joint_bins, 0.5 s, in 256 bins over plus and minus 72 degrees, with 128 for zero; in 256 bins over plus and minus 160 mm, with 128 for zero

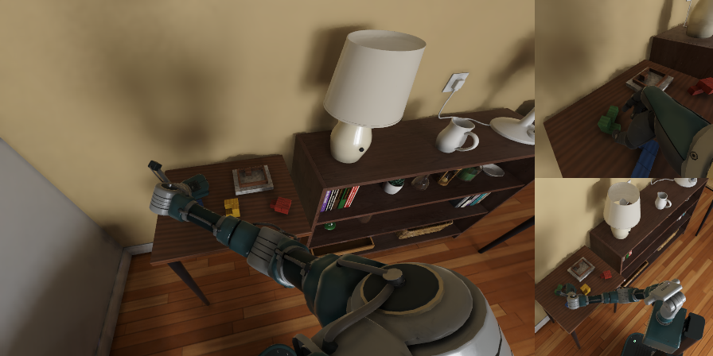R joints 38 4 -36 66 -26 -84 129, 705 -113 96, 62 5 -79, 8 -100 0, 25, tips 15 19 124, 15 75 126, 6 43 74, -10 40 66, -22 39 60. Torso joints 720. Base. Head -34 47. Camera 119 -47 701, 56 -38 -73, -56 -83 0

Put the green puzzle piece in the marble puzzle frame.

142 119 127 86 126 151 140 62 128 130 128 128 125 128 128 128 128 128 128 128 128 128 128 128 128 128 128 128 128
